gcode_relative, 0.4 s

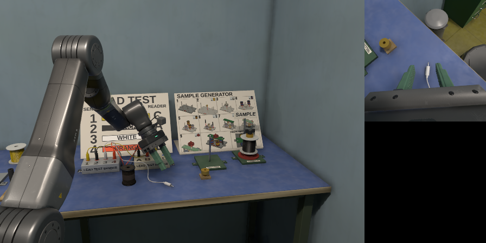R 608 146 86, 12 -56 -82, -98 -20 0, 44. Base. Camera -83 -516 535, 73 62 -29, 65 -76 0

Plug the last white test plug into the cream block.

G91 G1 X-1.7 Y1.0 Z-41.1 A-2.5 B-0.2 C-9.1 S22.1
